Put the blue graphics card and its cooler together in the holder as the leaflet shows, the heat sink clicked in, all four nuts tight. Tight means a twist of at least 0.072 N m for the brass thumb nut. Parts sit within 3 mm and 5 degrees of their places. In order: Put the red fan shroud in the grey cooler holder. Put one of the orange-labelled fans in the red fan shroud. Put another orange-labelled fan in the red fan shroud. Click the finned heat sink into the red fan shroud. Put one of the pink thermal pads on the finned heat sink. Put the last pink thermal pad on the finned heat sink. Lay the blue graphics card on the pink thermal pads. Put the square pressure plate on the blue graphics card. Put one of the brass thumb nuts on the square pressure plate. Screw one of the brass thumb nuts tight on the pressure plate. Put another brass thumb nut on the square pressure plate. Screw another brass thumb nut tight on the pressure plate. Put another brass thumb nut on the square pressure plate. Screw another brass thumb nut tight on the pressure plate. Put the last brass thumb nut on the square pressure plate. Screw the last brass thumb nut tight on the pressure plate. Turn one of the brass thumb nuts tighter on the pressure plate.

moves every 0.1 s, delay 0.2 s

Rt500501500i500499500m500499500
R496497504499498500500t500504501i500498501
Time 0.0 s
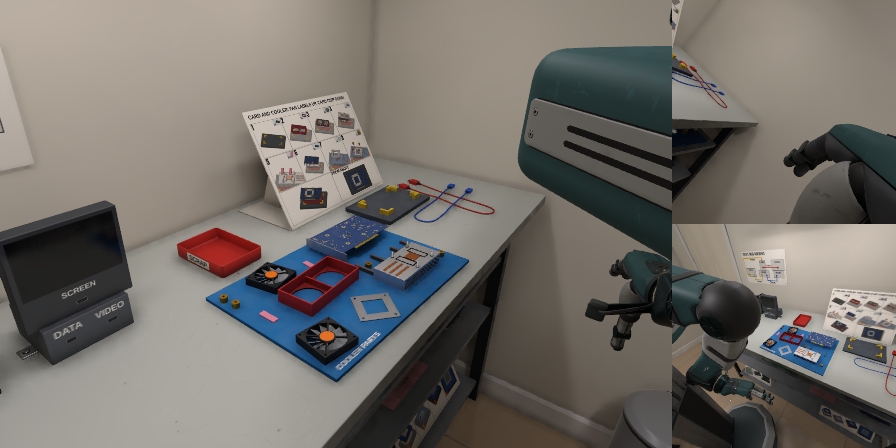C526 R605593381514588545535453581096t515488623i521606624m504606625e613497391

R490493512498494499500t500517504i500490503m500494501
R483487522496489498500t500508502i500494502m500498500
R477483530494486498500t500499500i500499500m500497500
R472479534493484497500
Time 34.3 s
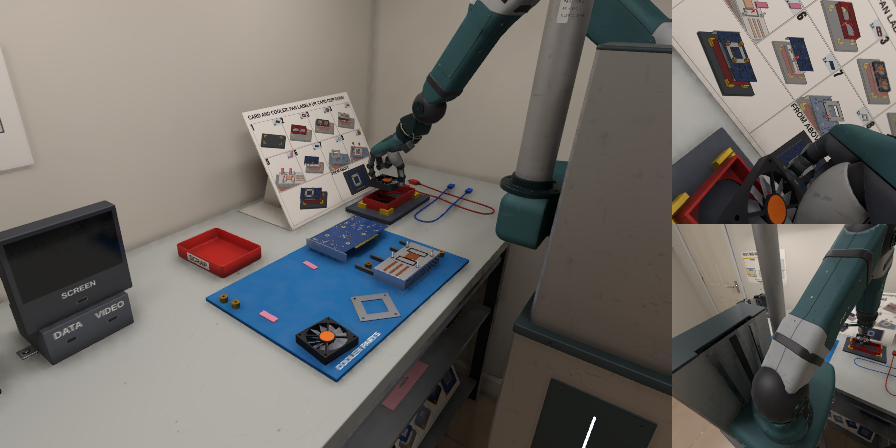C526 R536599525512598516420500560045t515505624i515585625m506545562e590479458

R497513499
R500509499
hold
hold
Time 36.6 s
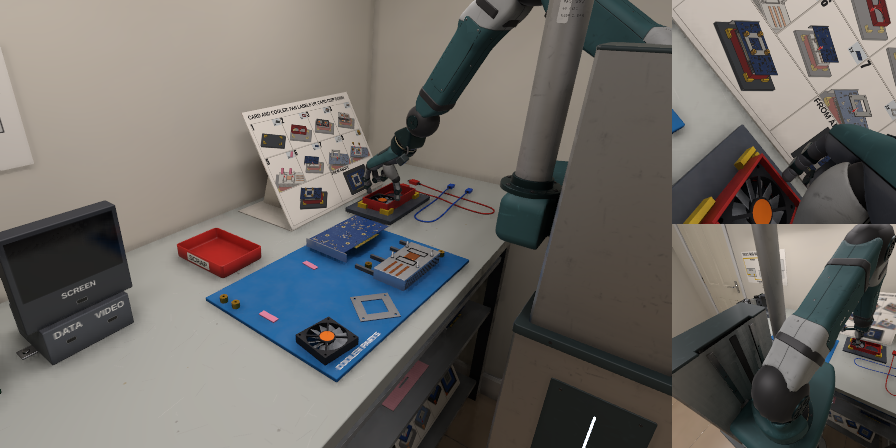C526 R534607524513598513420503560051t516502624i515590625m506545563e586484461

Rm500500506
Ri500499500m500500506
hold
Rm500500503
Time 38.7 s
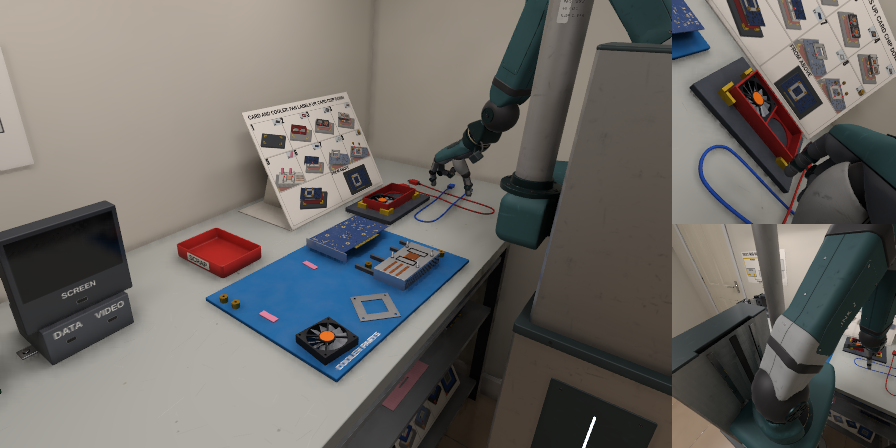C526 R577598512519596519428500569057t515497624i515596625m506544574e606466453

R529502494501504498500
R518501497
hold
hold
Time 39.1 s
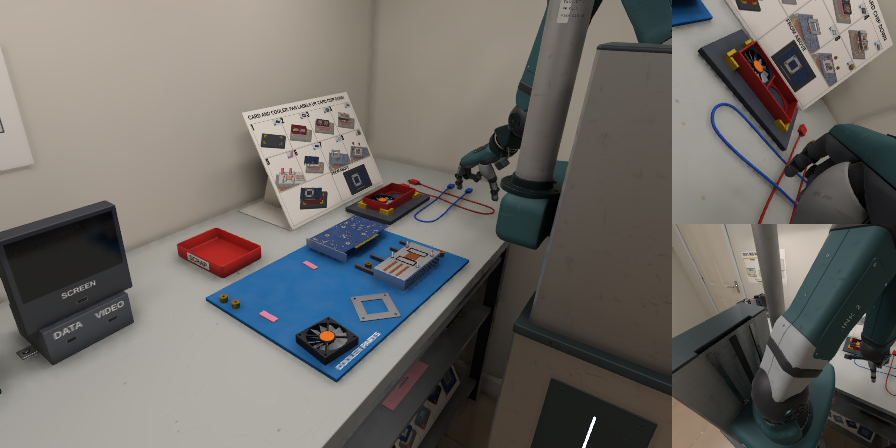C526 R591599508522595520433500574057t515497624i515596625m506544574e612464453

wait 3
R501500500
R501500501
hold
hold
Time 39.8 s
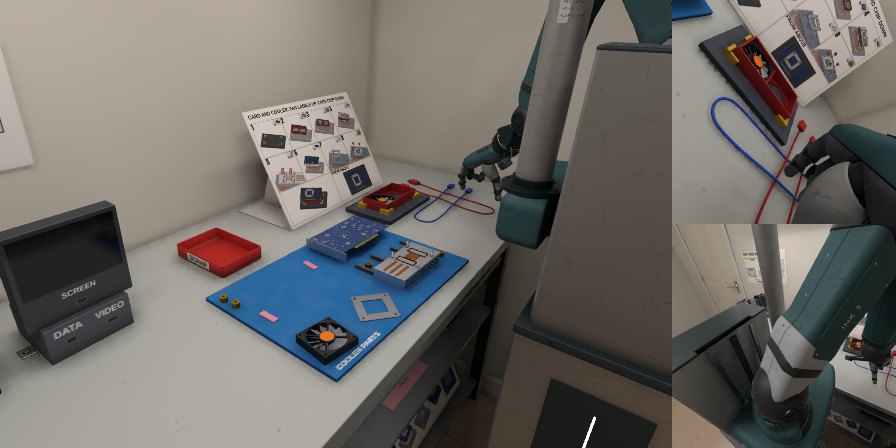C526 R592599508522595520433500574057t515497624i515596625m506544574e613464453

hold
B500500501
B500500504
B500500505
hold
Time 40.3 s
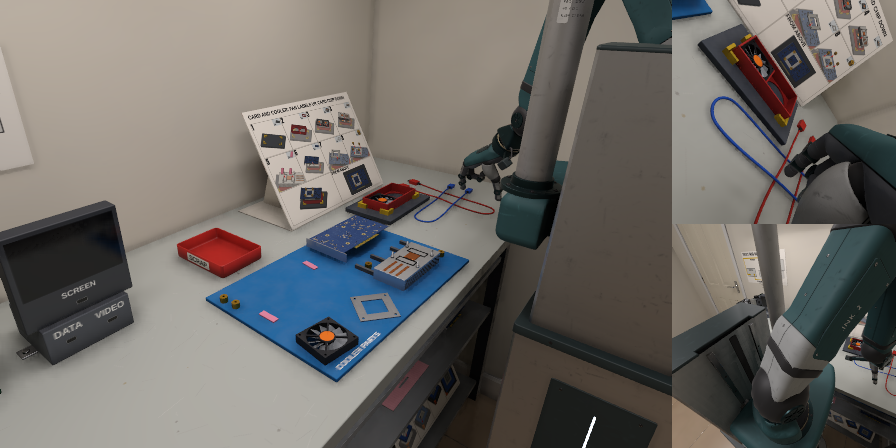C526 R592599508523595520433500574057t515497624i515596625m506544574e613464453

B496500501
B489500501
B481500500
R499499498 B473500500
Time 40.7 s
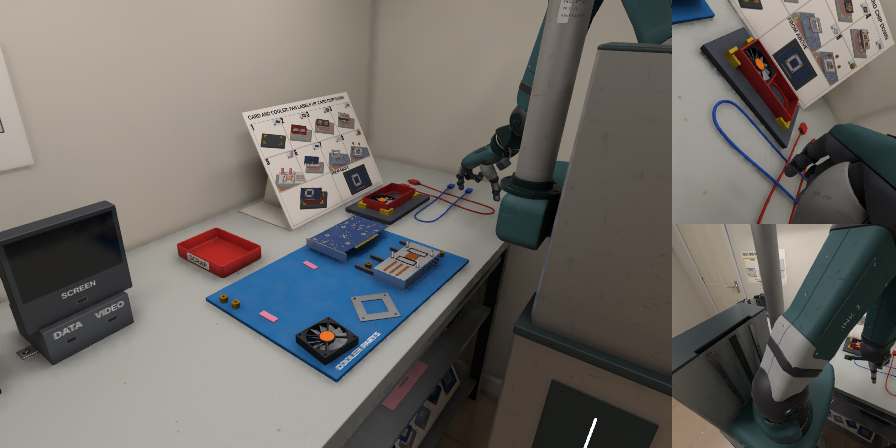C526 R591599508522595520432500573057t515497624i515596625m506544574e612464452

B466500499
B460500499
B453500499
B447500500
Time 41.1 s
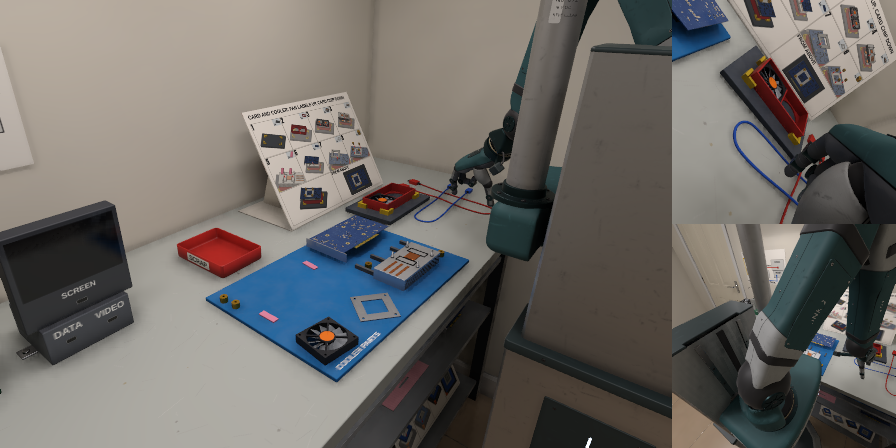C526 R584599498522595520432500573057t515497624i515596625m506544574e605464444

B442500500
B437500500
B433500499
B430500499
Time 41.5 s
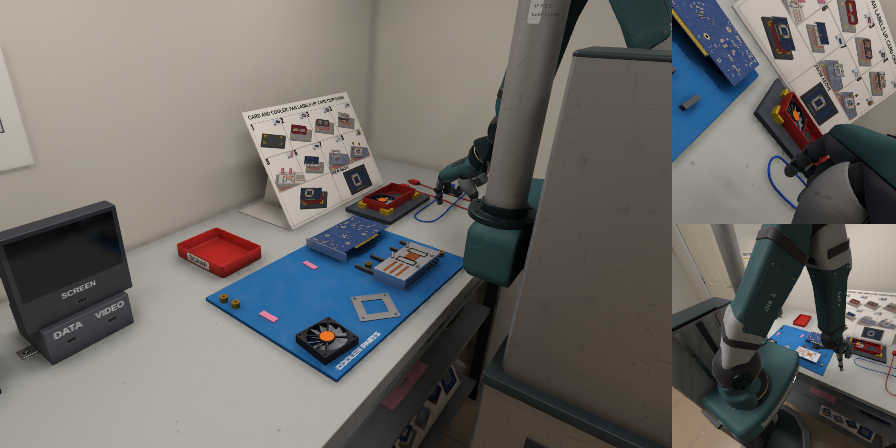C526 R570599480522595520432500573057t515497624i515596625m506544574e593464427

B427500499
B425500499
B424500499
B425500499
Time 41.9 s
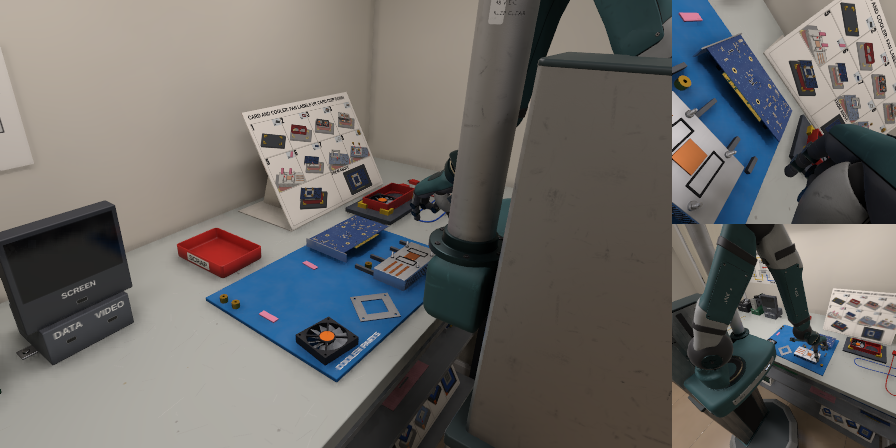C526 R553599457522595520432500574057t515497624i515596625m506544574e575464404

B425500499
B427500499
B429500500
B432500500
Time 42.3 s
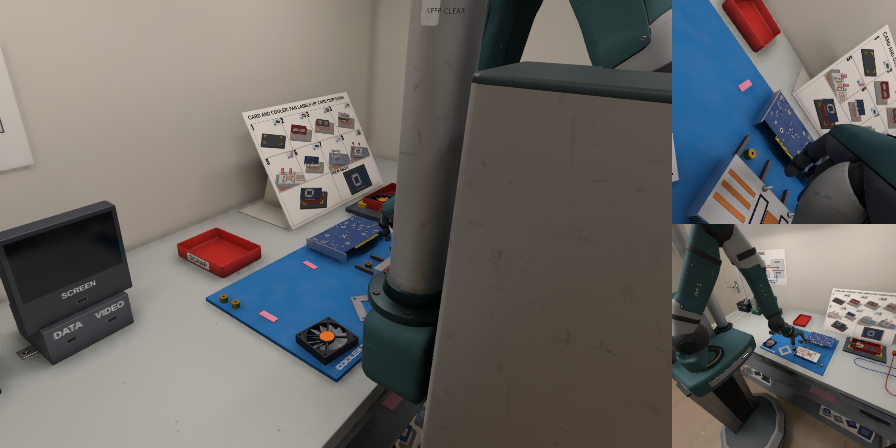C526 R534599432522595520432500574057t515497624i515596625m506544574e557464379

B436500500
B440500499
B445500499
B451500499
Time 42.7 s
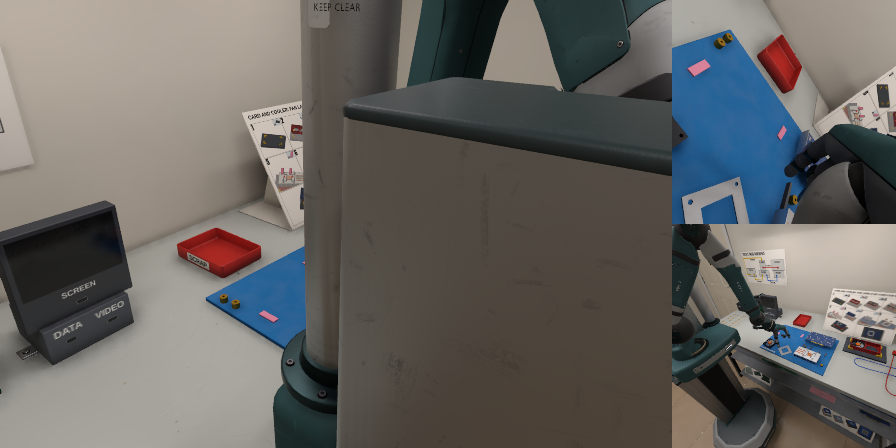C526 R517599410522595520432500574057t515497624i515596625m506544574e539464357

B457500500
B464500500
B471500500
B479500500
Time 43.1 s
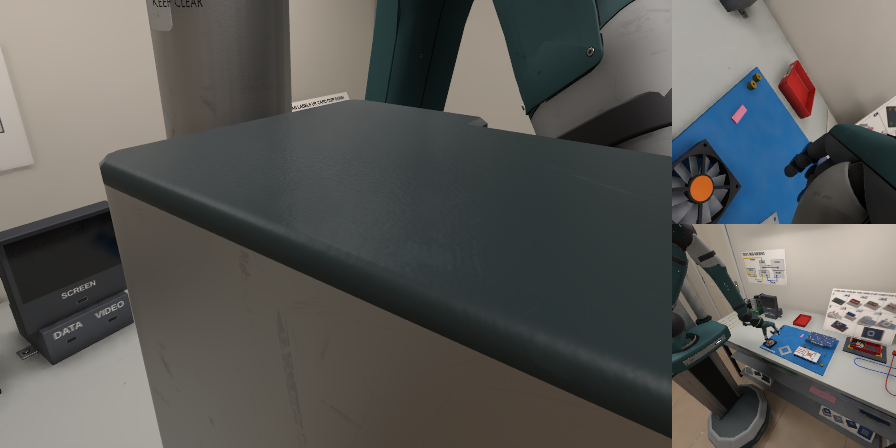C526 R505599394523595520433500574057t515497624i515596625m506544574e527464340

B487500500
B494500500
hold
hold
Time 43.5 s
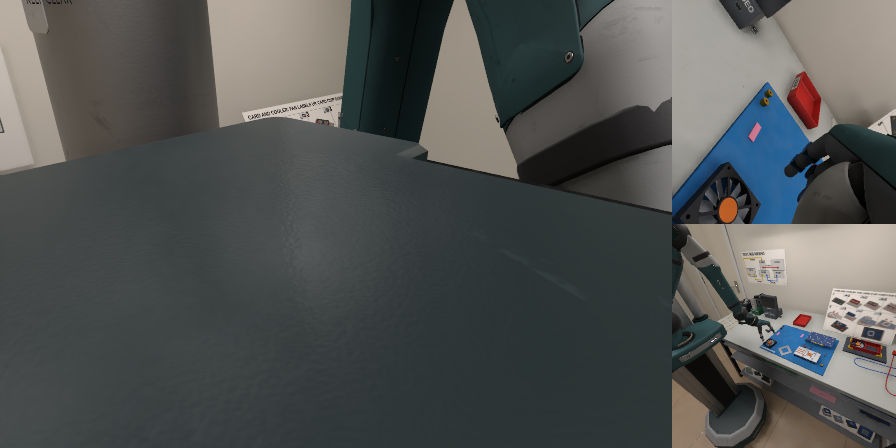C526 R501599388523595520433500574057t515497624i515596625m506544574e521464332

hold
hold
R499512498
R498524497501499500500
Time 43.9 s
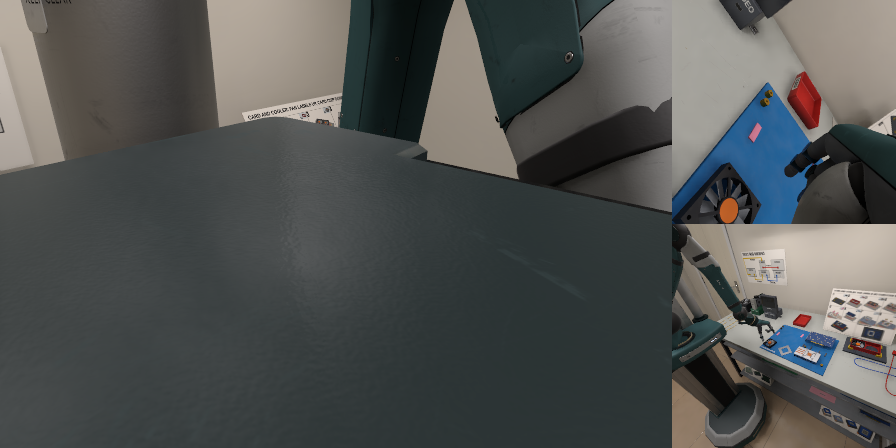C526 R501599388523595520433500574057t515497624i515596625m506544574e521464332

R498528498
R498525499500499500500
R499522499
R500519499
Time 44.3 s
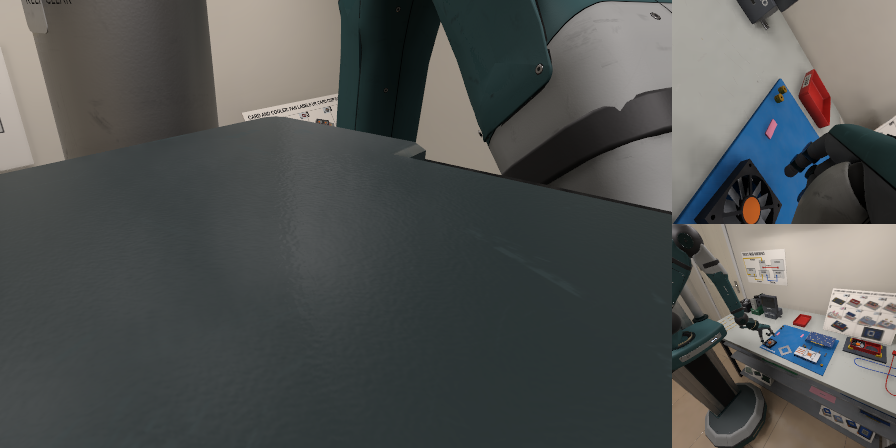C526 R500608387522595521432500573057t515497624i515596625m506544574e518470339

R500512500
hold
R500500499
hold
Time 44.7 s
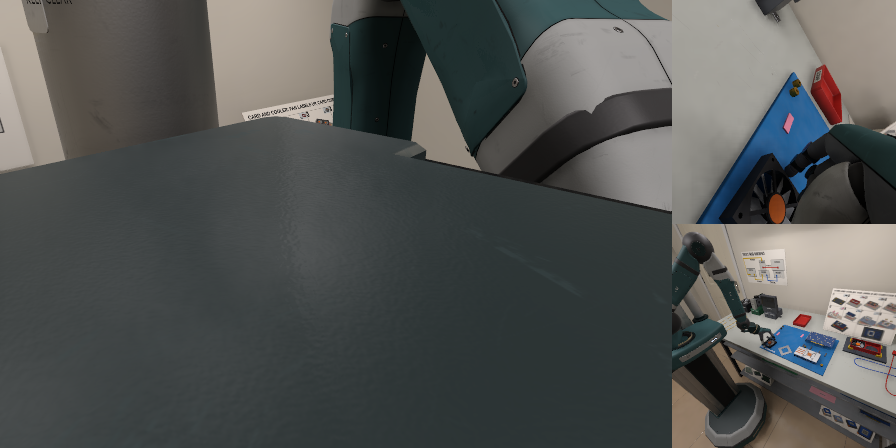C526 R500614387522595521432500573057t515497624i515596625m506544574e515476345

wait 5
Rt500505500i500495500
hold
Rt500505500i500495500
Rt500505500i500495500
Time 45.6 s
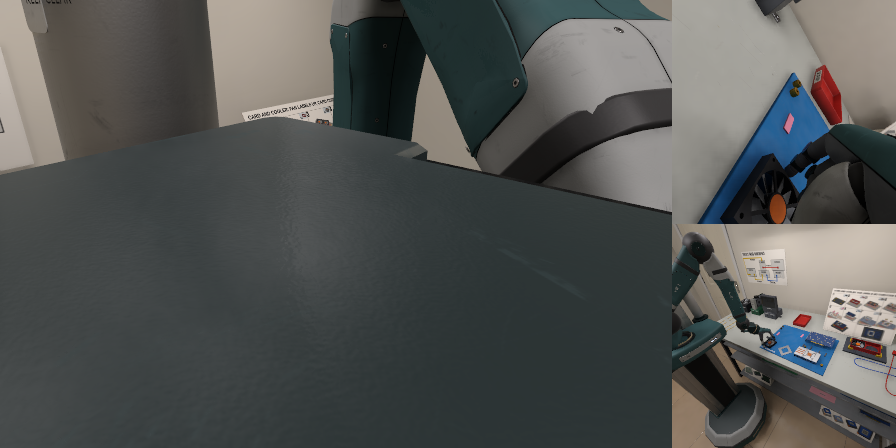C526 R500614387522595521432500573056t515498624i515595625m506544574e515476345

Rt500505500i500495500
Rt500505500i500495500
Rt501500500i500499500
Rt500504500i500496500
Rt500508500i501492500m500500497
Rt500511500i501489500
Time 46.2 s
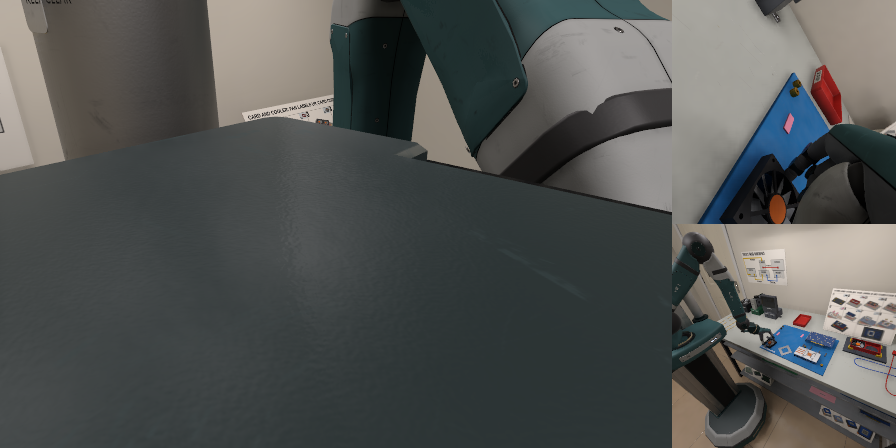C526 R500614387522595521432500573046t515505624i515588625m506544574e515476345

Rm500500497
Rt501512500i501488500m500500497
Rm500500497
Rm500500497
Rm500500497
R500493500
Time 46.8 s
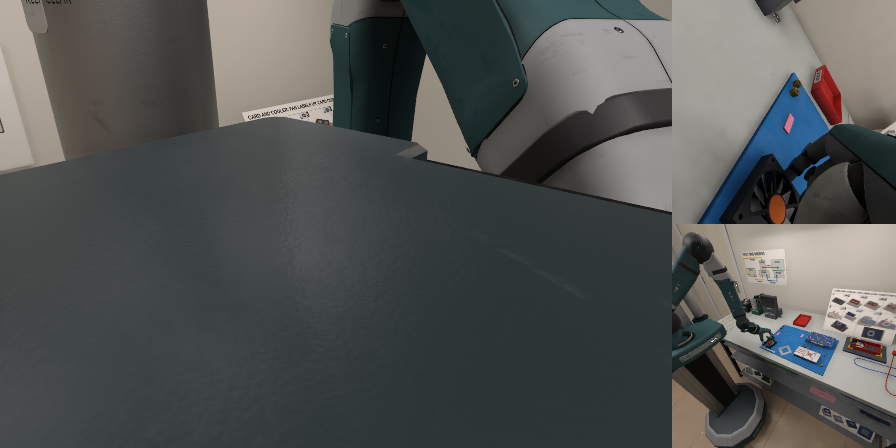C526 R500614387522595521432500573044t515506624i515586625m506544569e515476345

R500481500m500500497
R499471500
R499466500m500500497
R494468504500499500500
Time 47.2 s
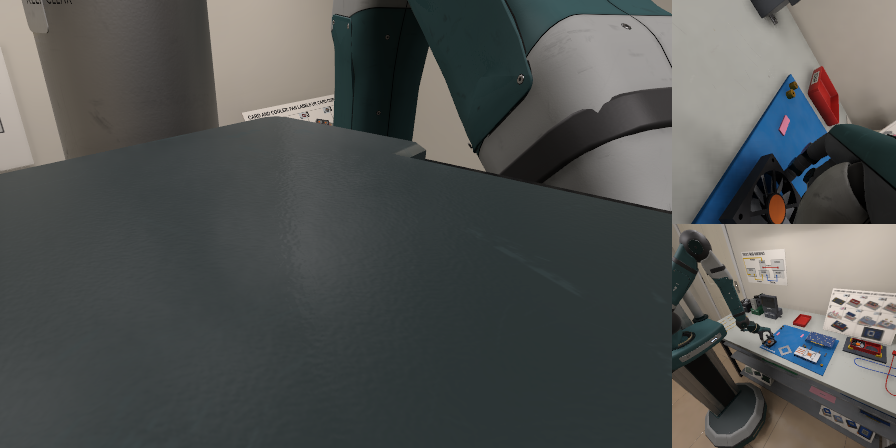C526 R500611387522595521432500573044t515506624i515586625m506544566e516473342

R484474512500497500500
R473484520500495500500m500501499
R464494528500494500500
R458500532500494500500
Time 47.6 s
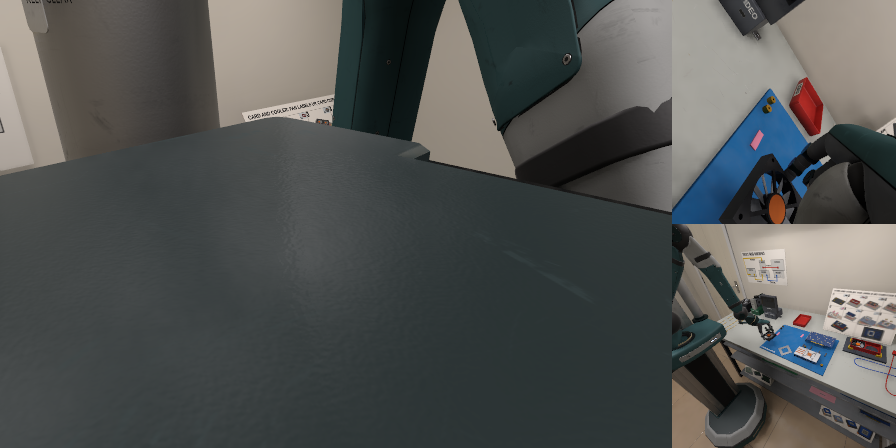C526 R497598389522595522430500572044t515506624i515586625m506544563e519464332

R455503533500494500500
R454503532500495500500
R454502532500495501500
R456502531501496501500
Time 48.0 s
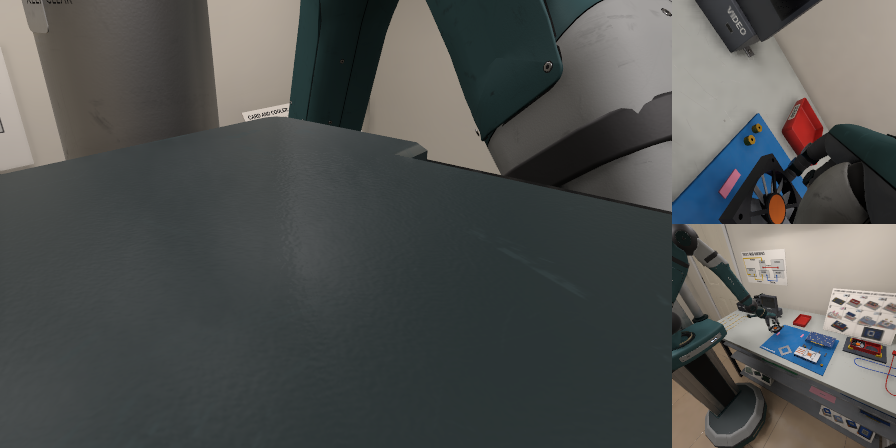C526 R480597402520595523425500566044t515506624i515586625m506545563e513469336

R458502530501496501500
R464501525500496500500
R471501519
R482501512
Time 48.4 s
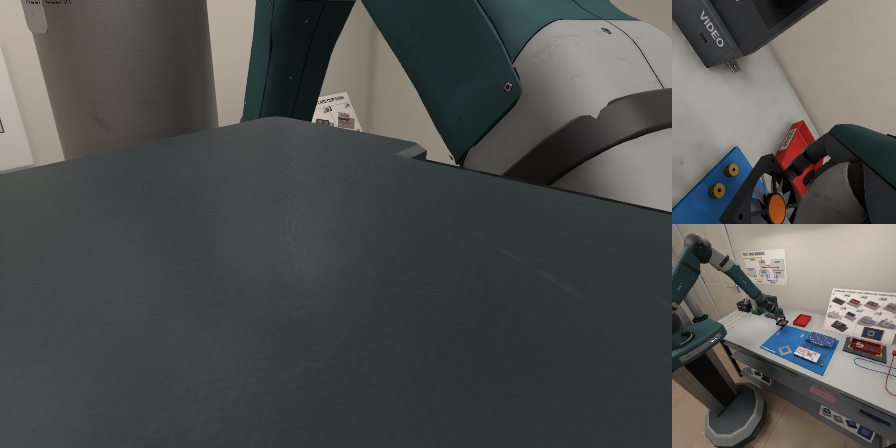C526 R463598415519595524421500561044t515506624i515586625m506545563e505477341

R492500505501499501500
hold
hold
hold
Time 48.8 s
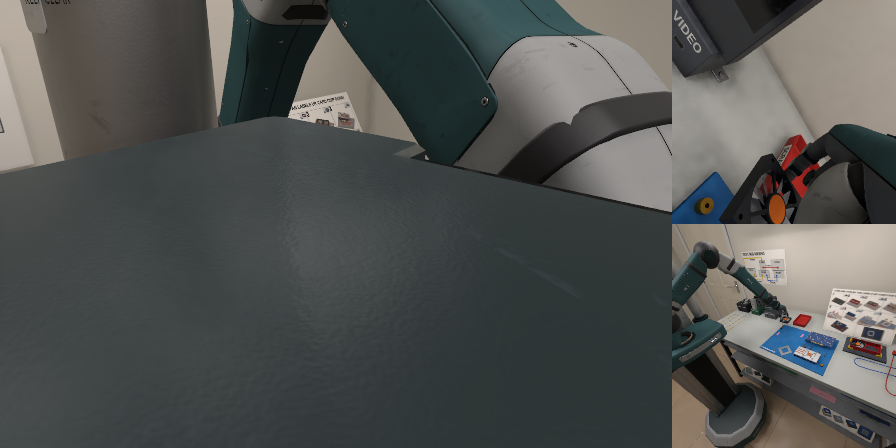C526 R454599421518595524419501559044t515506624i515586625m506545563e502482344

B501500500
B507500500
B514500500
B523500500
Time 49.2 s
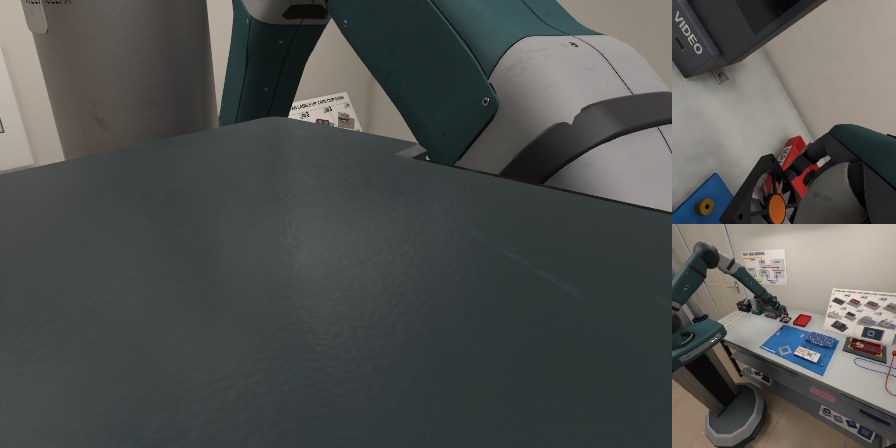C526 R454599421518595525419500558044t515506624i515586625m506545563e502482344

B530500500
B537500500
B544500500
B551500499
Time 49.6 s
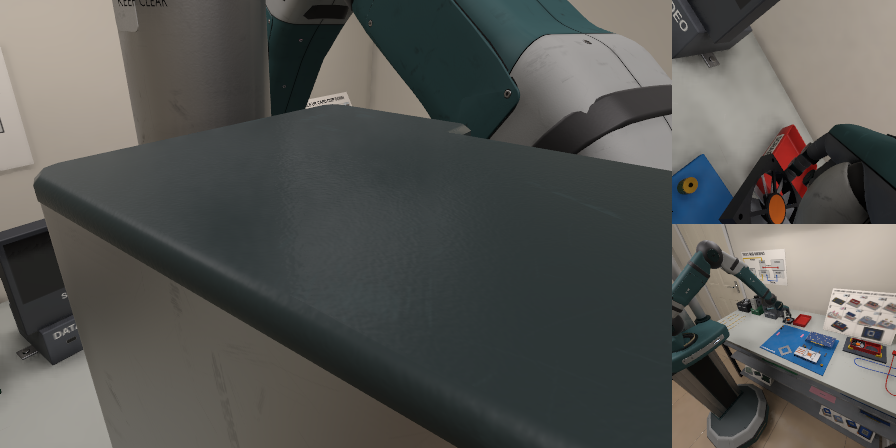C526 R459599427518595525419500558044t515506624i515586625m506545563e507482351

B556500499
B561500500
B566500500
B569500500
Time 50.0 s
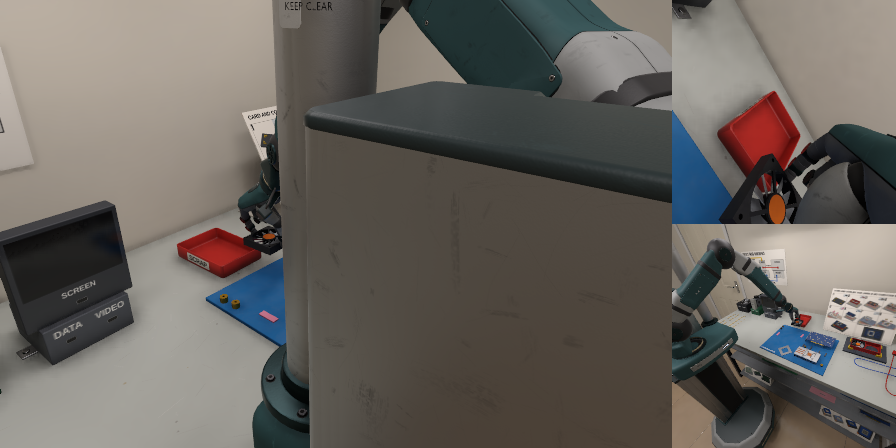C526 R472599444518595525419500559044t515506624i515586625m506545563e519482367

B572500499
B574500500
B575500500
B576500500
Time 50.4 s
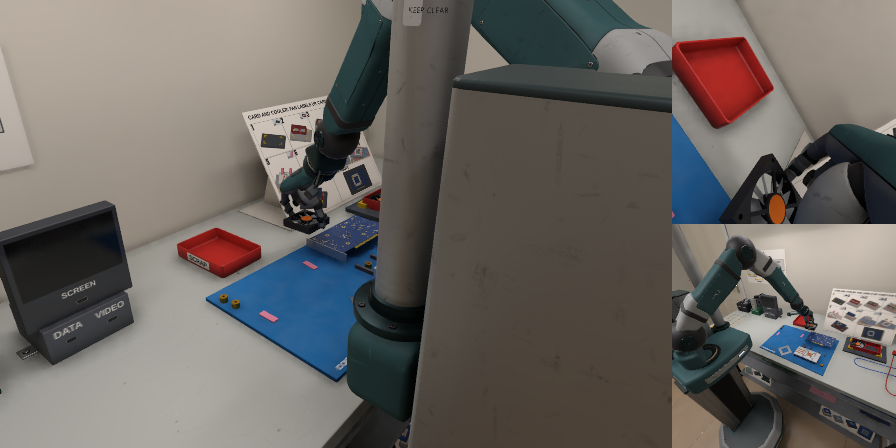C526 R489599466518595525419500559044t515506624i515586625m506545563e537482389

B575500499
B573500499
B571500499
B568500500
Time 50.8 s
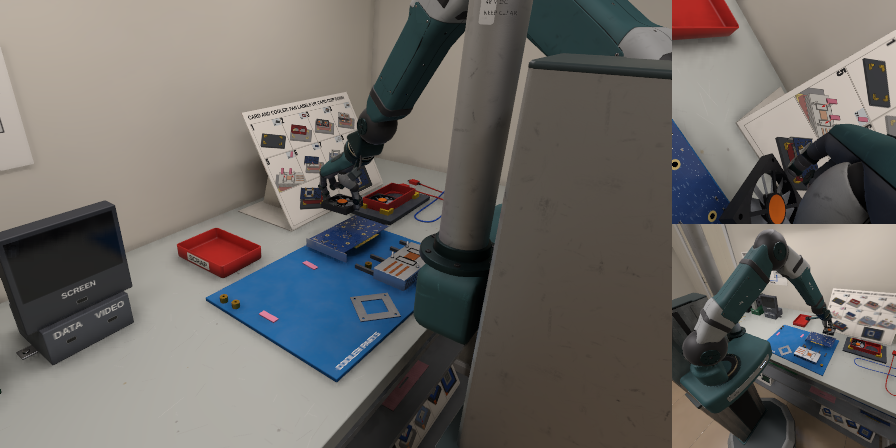C526 R509599491518595525419500559044t515506624i515586625m506545563e556482414

B564500500
B559500500
B554500500
B548500500
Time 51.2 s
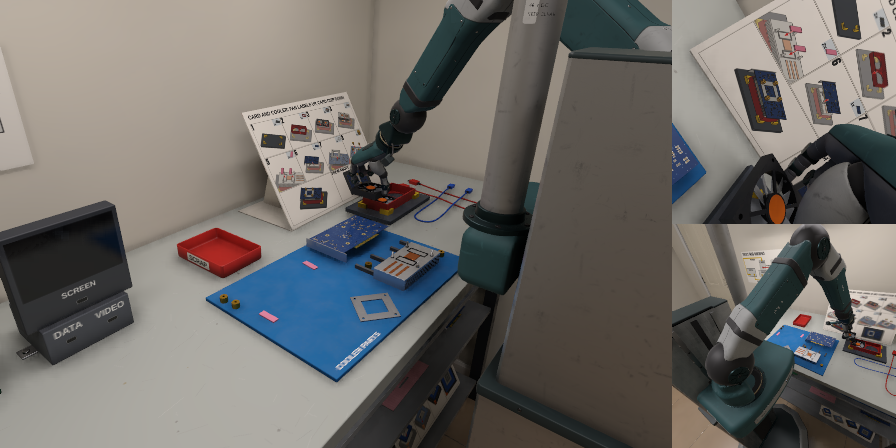C526 R526599514518595525419500559044t515506624i515586625m506545563e573482436

B542500500
B535500500
B527500500
B519500499
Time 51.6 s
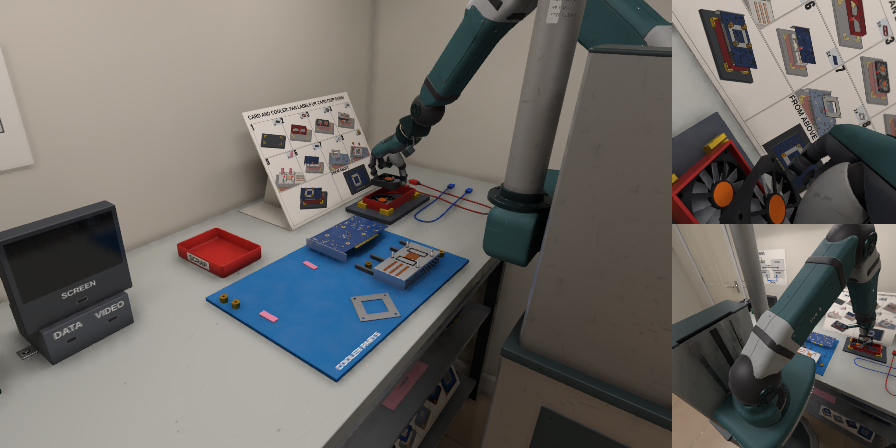C526 R539599530518595525419500559044t515506624i515586625m506545563e586482452

B511500500
hold
hold
hold
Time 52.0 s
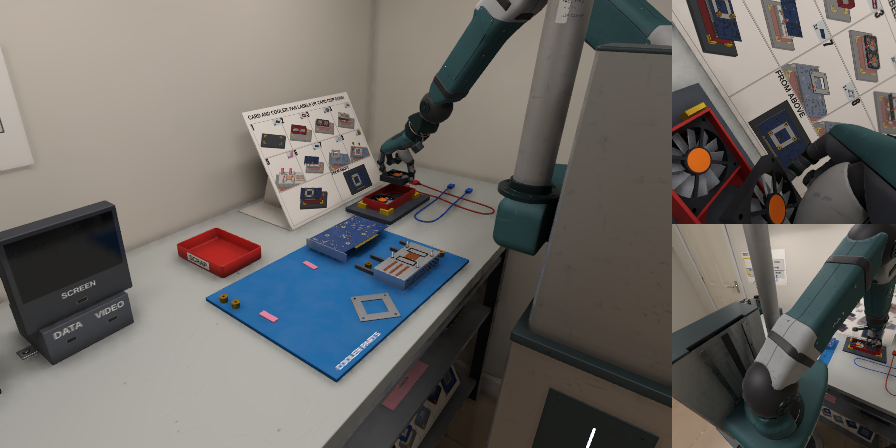C526 R544599537518595525419500559044t515506624i515586625m506545563e592482459

Rt502512500i500489500
hold
hold
R501506502500500500500
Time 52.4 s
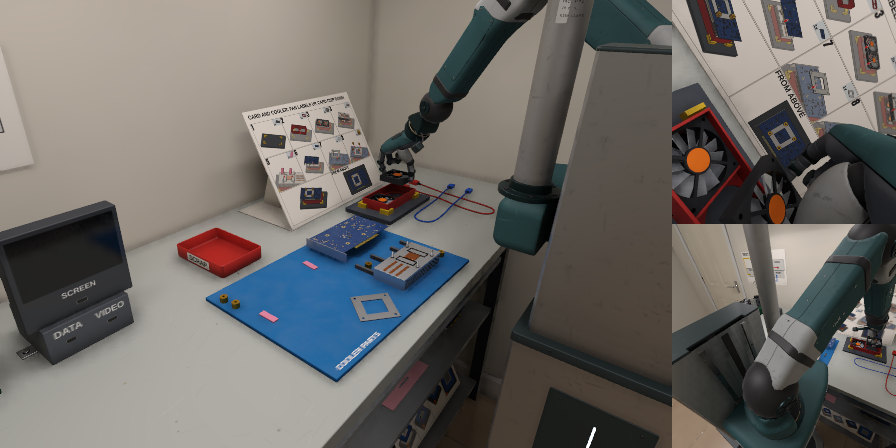C526 R544599537518595525419500559044t515506624i515586625m506545563e592482460

R501512505500501500500
R501515504
R500513502
R500508500500500500500
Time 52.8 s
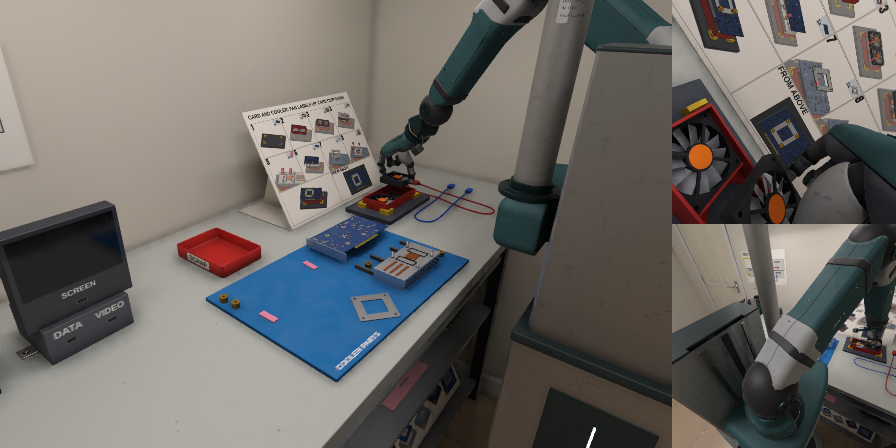C526 R545601538518595524419500559044t517506625i515586625m506545563e591484461

Rt500511500
hold
hold
R501500500500499499500
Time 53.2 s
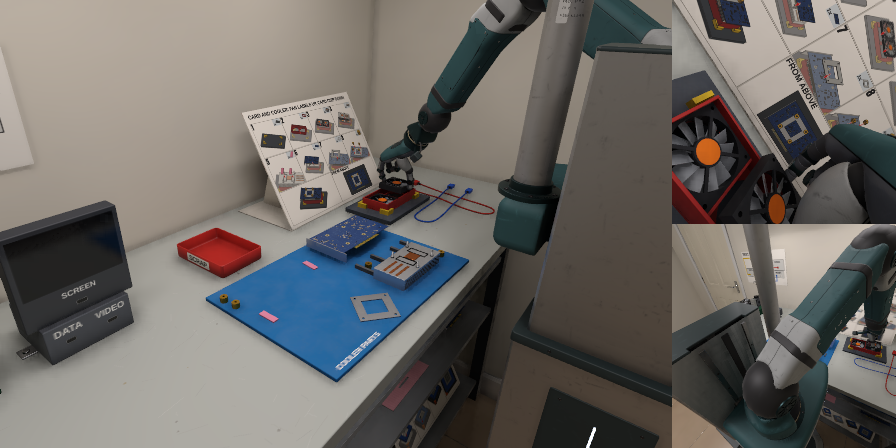C526 R544605538518595524420500559044t516506625i515586625m506545563e590487462

Rt499512500
R501502500500499499500
R500504499
R501506500
R501506501
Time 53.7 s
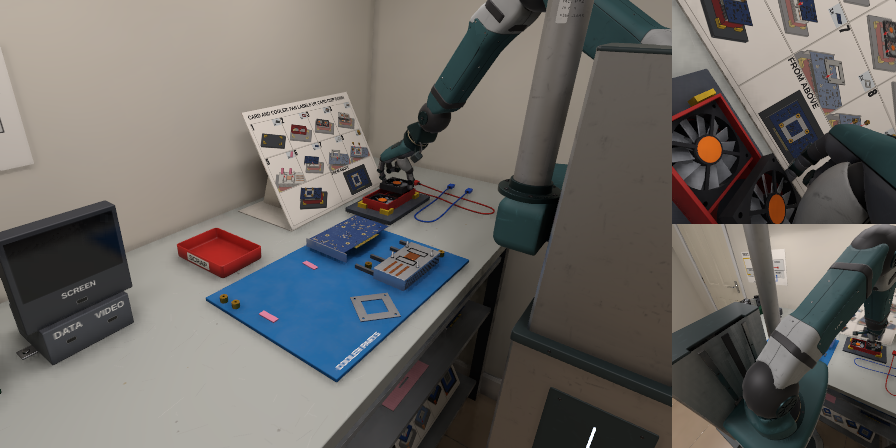C526 R545605538519595524419501558044t516506625i515586625m506545563e590487463

hold
hold
hold
hold
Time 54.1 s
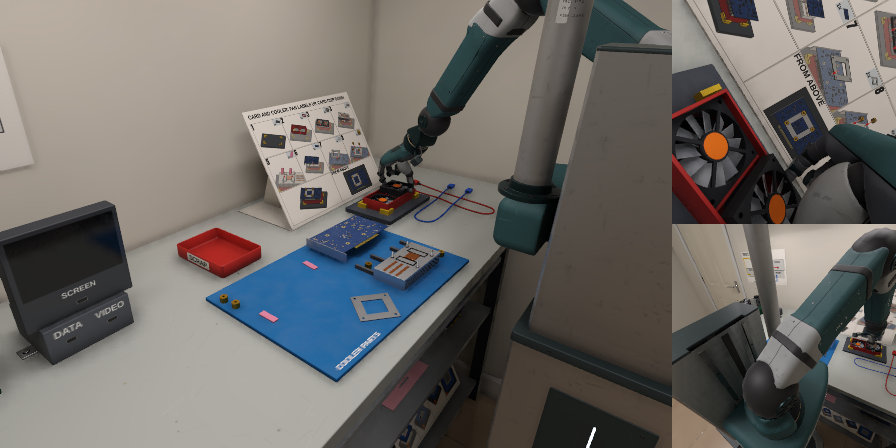C526 R545607538519595525419501558044t515507625i515587625m506545563e590488463

hold
R501501500
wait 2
Rt499508500i501491500
Rt500503500i501497500
Rt500499500i500501500
Rt500497500i500503500
Rt500495500i500505500
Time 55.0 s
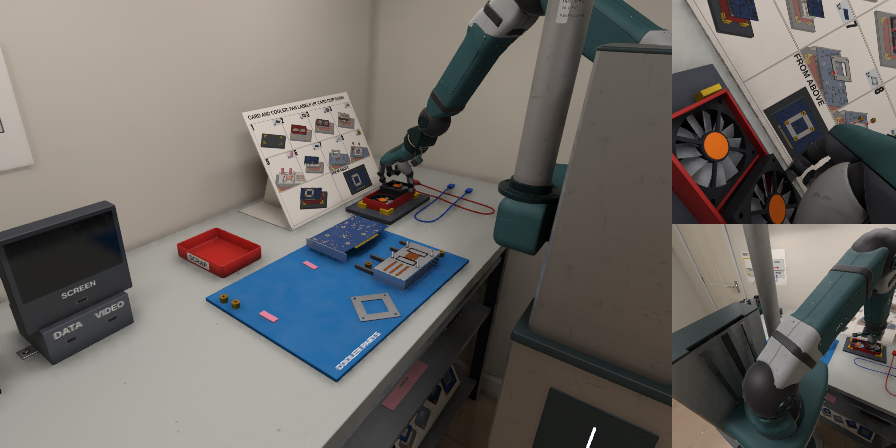C526 R545607538519595525419501558045t515506625i515587625m506545563e590488463

Ri500504500
Rt500498500
hold
Rt500499500i500501500m500499505
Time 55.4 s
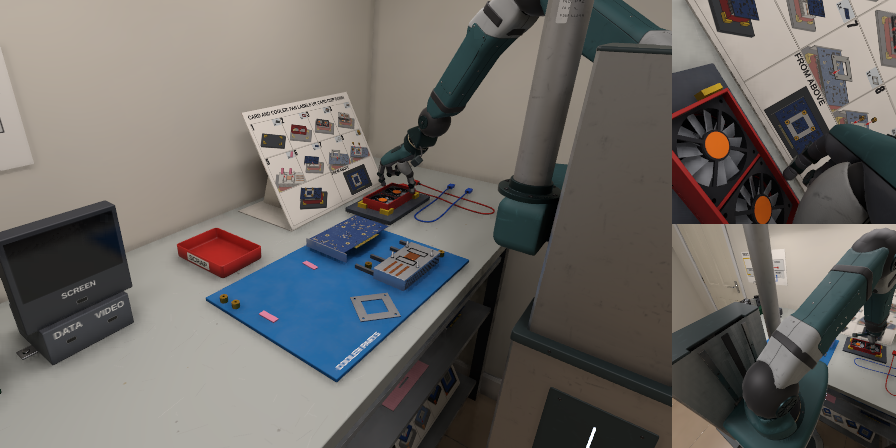C526 R545608538519595525419501558052t515502625i515592625m506545563e590488463

Rm500499506
Rm500500506
Rm500500506
Rm500500506
R500498500
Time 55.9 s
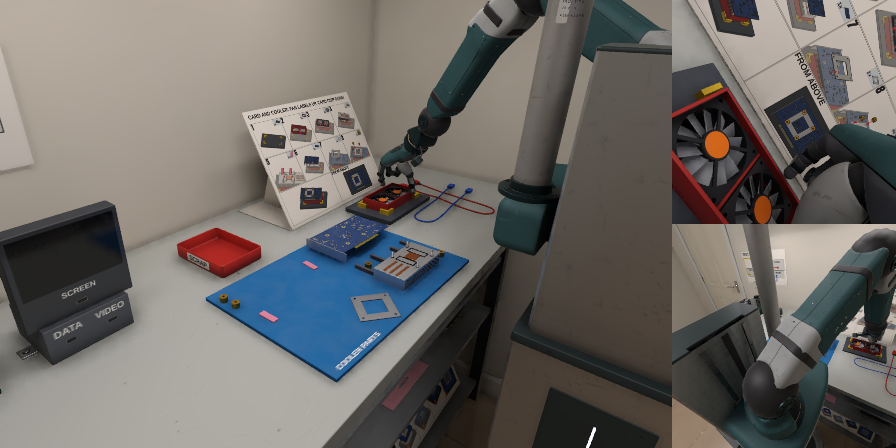C526 R545608538519595525419501558053t515501625i514593625m506544568e590488463

R500488500
R500477500i501500500
R501473500
R501476500
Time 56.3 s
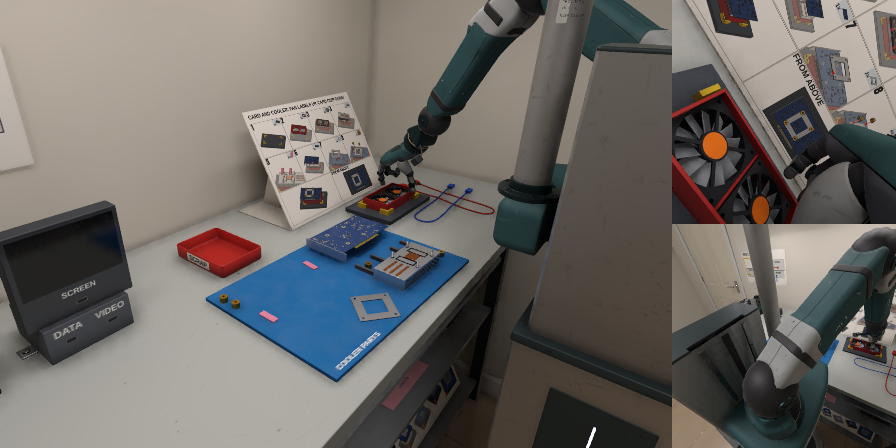C526 R545606538519595525419501558053t515501625i514593625m506544574e590487463

R500485500
hold
hold
hold
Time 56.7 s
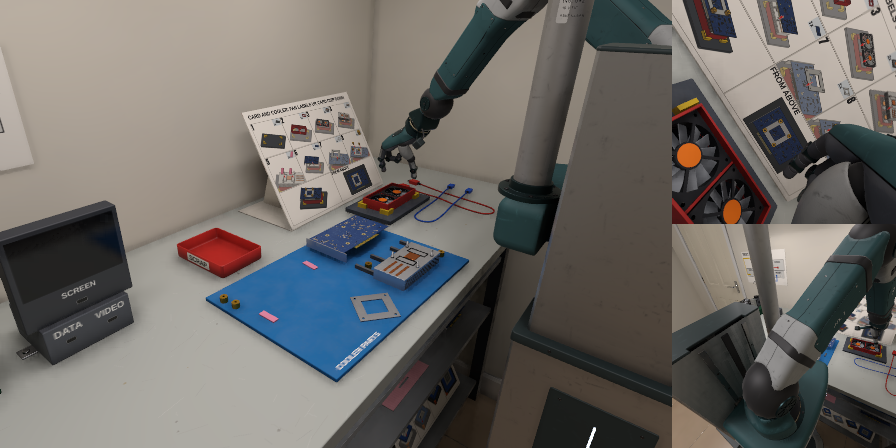C526 R545596538519595525419501558053t515501625i515593625m506544574e592482459

Rt500499500i500501500m500500501
Rt500496500i501504500m499501512
Rt500492500i503509500m498509532
Rt500490499i505508500m498537547
Rt500491499i505508499m499559538
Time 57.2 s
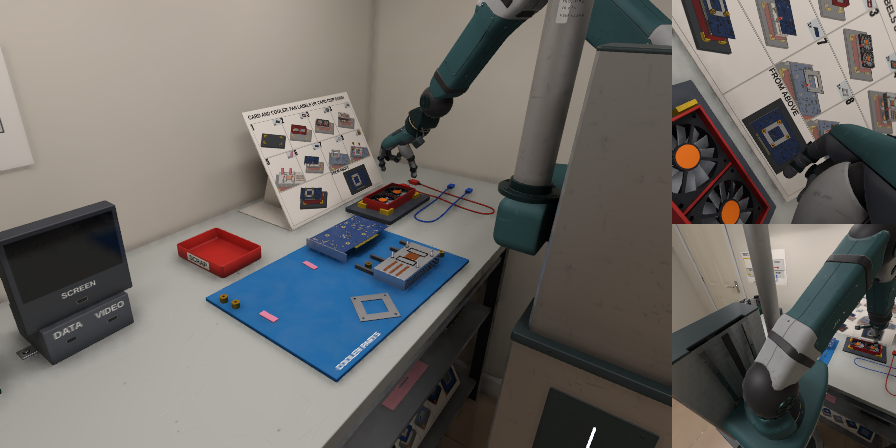C526 R545596538519595525419501558055t515499625i516594625m506543577e592482459

Rm500553519
Rm500527502
Rm500511499
hold
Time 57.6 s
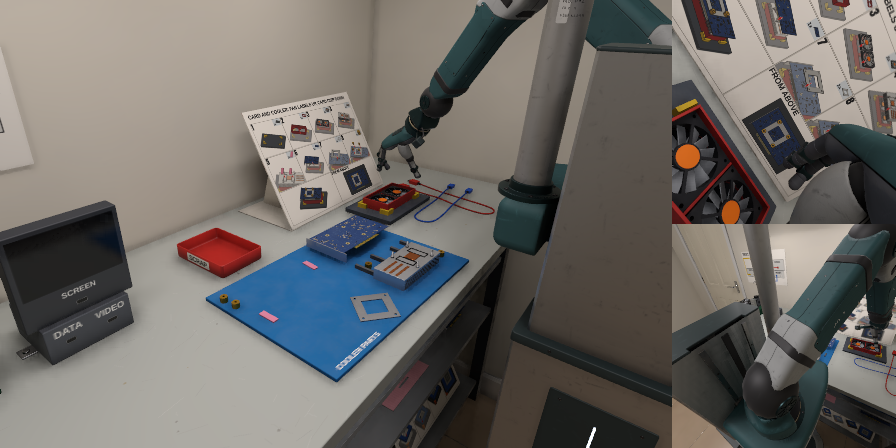C526 R545596538519595525419501558096t515489623i521604625m504596626e592482459

R507500498499501500500m500503500
R519501493498505501500
R533501488498509503500
R544501484497512504500
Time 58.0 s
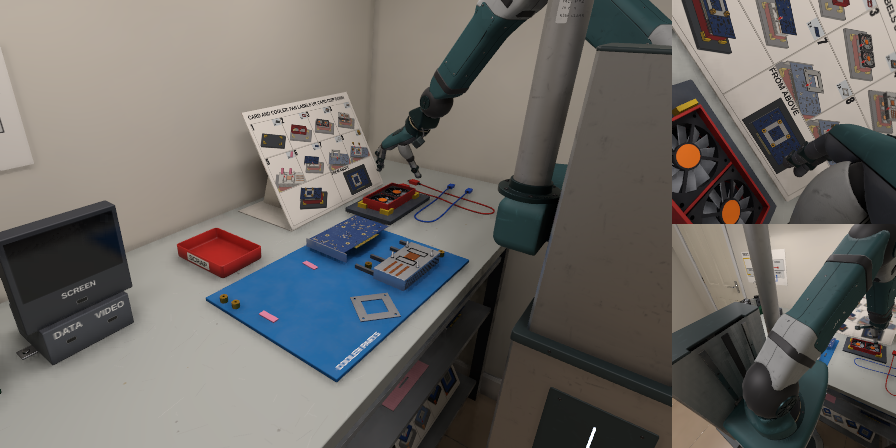C526 R546596538520595524419502559096t515488623i521604625m504606625e593481459

R550501482496514504500
R553502481496516505500
R555502481496517505500
R556502481496517505500
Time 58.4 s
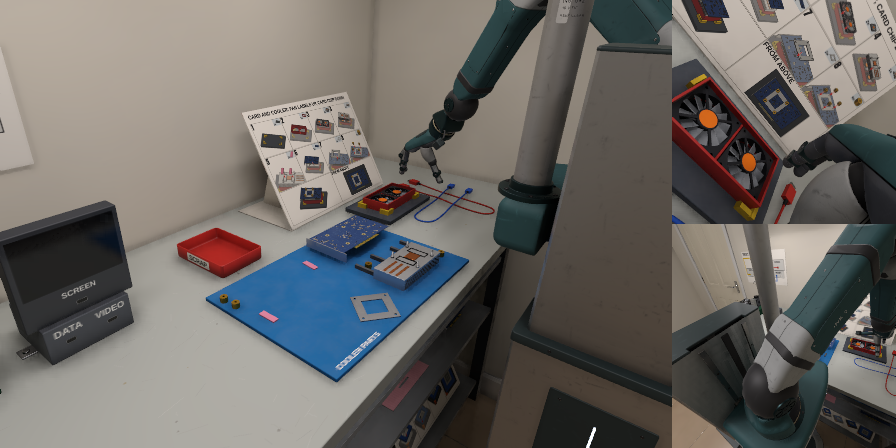C526 R562597532518597517429500571096t515488623i521604625m504606625e600475457

R554502482496517504500
R552502483497517504500
R545502485498515504500
R535501489498511503500
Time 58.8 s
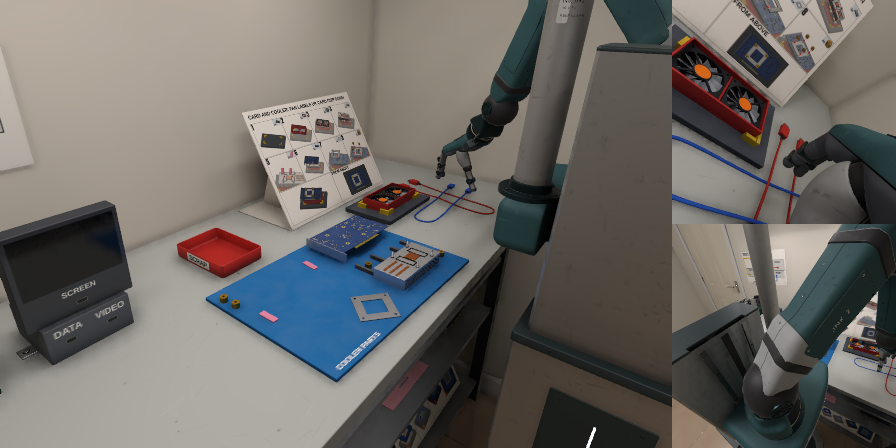C526 R584598523513599508449500586096t515488623i521604625m504606625e609469455

R522501494498507501500
R511500498
hold
R501500500500500500500
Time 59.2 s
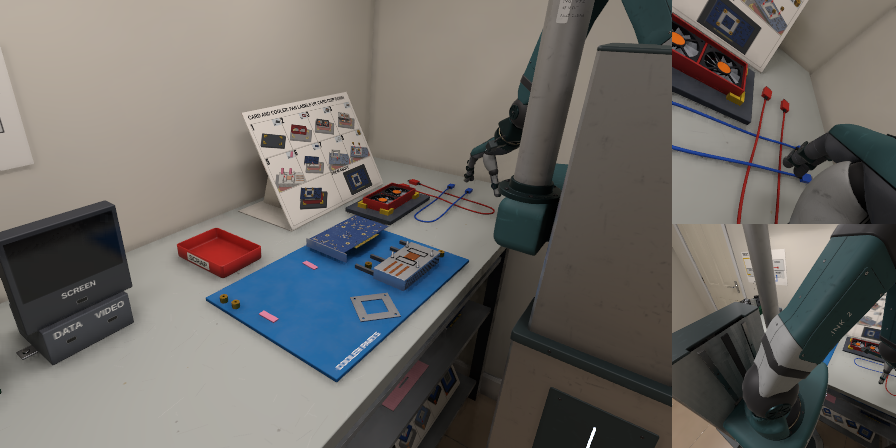C526 R598599518510599504464500593096t515488623i521604625m504606625e615467453

hold
B498500500
B491500500
B480500500
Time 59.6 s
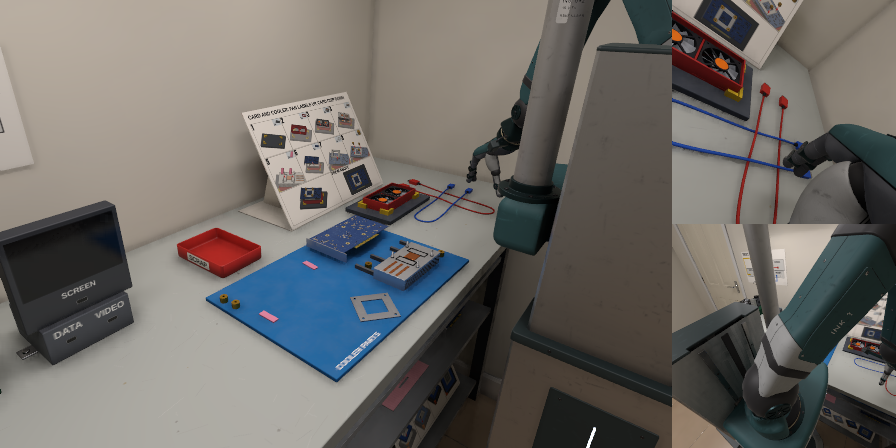C526 R598599518510599503465500594096t515488623i521604625m504606625e616467453

B469500500
B460500500
B452500500
B444500500
